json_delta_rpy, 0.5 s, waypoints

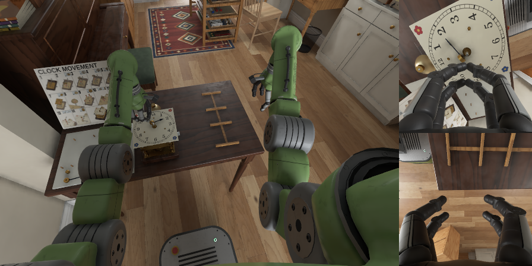R 570 -395 213, 0 0 -100, 100 0 0, 70, tips 19 -43 147, 18 43 147, -18 43 147, -18 -43 147. L 618 113 175, 0 0 -100, -92 38 0, 0, tips 19 8 146, 18 -4 146, -18 -6 146, -18 6 146. Base. Camera 105 -17 748, 55 -12 -82, -21 -98 0

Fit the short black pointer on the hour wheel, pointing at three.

{"right": {"position": {"x": 0.2, "y": 0.0, "z": -0.2}, "thumb": {"thumb_x": 0.0, "thumb_y": 0.2, "thumb_z": 0.0}, "index": {"index_x": 0.0, "index_y": 0.6, "index_z": 0.2}, "middle": {"middle_x": 0.0, "middle_y": -0.1, "middle_z": 0.3}, "ring": {"ring_x": 0.0, "ring_y": 0.0, "ring_z": 0.1}}, "left": {"position": {"x": 7.1, "y": -38.5, "z": 0.9}, "rotation": {"roll": -6.4, "pitch": 1.3, "yaw": 26.4}, "grip": 0.10, "thumb": {"thumb_x": 0.0, "thumb_y": 6.1, "thumb_z": 1.0}, "index": {"index_x": 0.0, "index_y": -10.3, "index_z": 0.9}, "middle": {"middle_x": 0.0, "middle_y": -8.2, "middle_z": 1.0}, "ring": {"ring_x": 0.0, "ring_y": 8.1, "ring_z": 1.0}}}
